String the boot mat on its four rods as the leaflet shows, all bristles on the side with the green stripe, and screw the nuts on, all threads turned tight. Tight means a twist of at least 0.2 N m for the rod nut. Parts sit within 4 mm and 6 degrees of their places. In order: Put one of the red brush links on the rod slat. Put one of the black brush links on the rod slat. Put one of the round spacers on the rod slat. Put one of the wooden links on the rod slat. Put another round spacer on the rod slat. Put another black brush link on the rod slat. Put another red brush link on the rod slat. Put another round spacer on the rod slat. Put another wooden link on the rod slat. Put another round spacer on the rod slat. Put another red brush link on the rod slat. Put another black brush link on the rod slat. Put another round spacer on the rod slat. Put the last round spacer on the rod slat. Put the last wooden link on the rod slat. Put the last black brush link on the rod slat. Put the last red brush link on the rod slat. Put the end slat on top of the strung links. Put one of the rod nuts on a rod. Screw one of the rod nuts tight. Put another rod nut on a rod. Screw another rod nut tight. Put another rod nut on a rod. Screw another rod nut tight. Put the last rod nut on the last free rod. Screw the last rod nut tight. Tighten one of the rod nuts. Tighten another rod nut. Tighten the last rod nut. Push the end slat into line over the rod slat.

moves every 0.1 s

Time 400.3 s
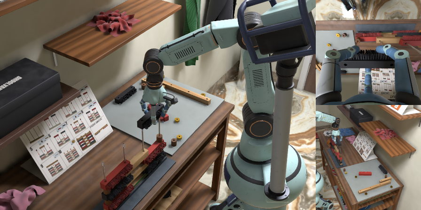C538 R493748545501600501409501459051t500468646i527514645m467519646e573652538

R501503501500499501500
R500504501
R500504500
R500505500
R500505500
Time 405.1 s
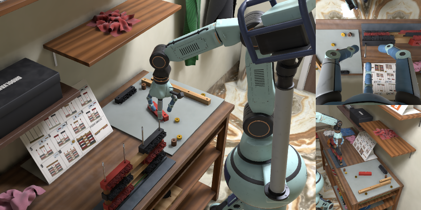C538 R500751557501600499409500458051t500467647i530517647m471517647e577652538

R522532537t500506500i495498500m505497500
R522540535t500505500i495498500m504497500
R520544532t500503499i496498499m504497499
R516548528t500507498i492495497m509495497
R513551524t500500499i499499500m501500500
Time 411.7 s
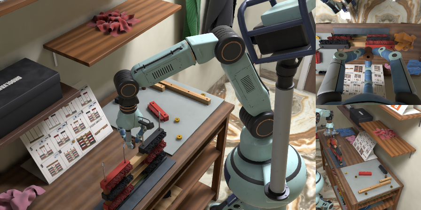C538 R469745505502600500409502458021t500481646i517509646m484509647e551660529

R452486472500500501500
R458489476
R470492483
R482496490
R492498496
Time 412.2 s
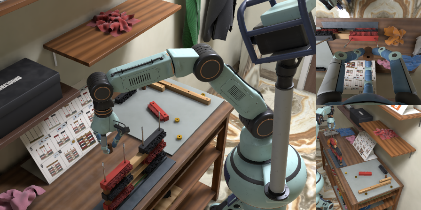C538 R453741495502600500409502458021t500481646i517509646m484509647e534672521

R497499499500500500500
hold
hold
hold
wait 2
R498502497
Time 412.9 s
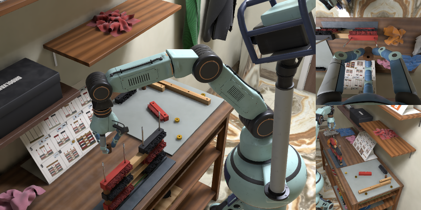C538 R452740495502600500409502458021t500481646i517509646m484509647e534673521

R495504494
R492506490499500501500
R490509487
R492511490
R495510494
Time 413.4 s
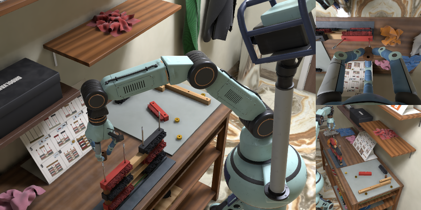C538 R448745490501600500409501458021t500481646i517509646m484509647e530677518

R497507497
R499505499
hold
hold
Rt500503499m504497498
hold
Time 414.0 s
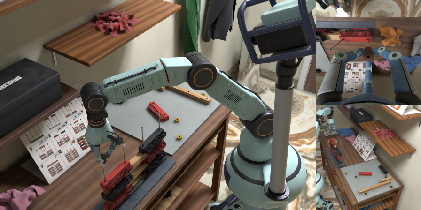C538 R447747489501600500409501458021t500481646i517509646m484509647e529678518

hold
R500502500
R500504500
R500505500
R500506500
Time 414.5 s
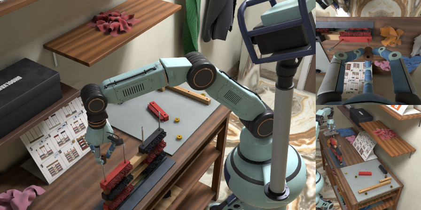C538 R447748489501600500409501458021t500481646i517509646m484509647e529678518

R500506500
R500505501
R500505501
R500504500
R500503500
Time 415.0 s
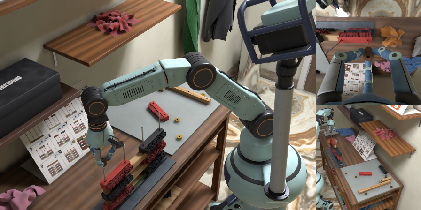C538 R447751489501600500409501458021t500481646i517509646m484509647e528678518

hold
R500500500
hold
R500501500
R500505500
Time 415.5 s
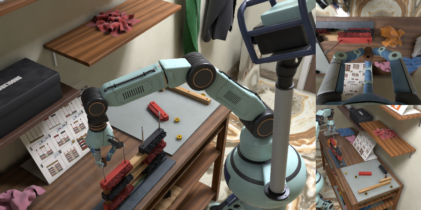C538 R447752489501600500409501458021t500481646i517509646m484509647e528678518

R500510500
R500518500
R500526500
R500531500
R500530500
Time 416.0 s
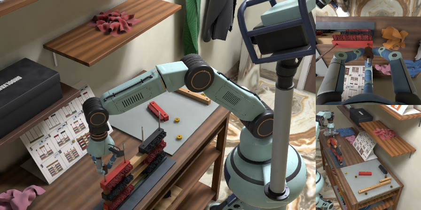C538 R447763489501600500409501458021t500481646i517509646m484509647e527680517

R500526500
R500522500
R500515500
R500507500
hold
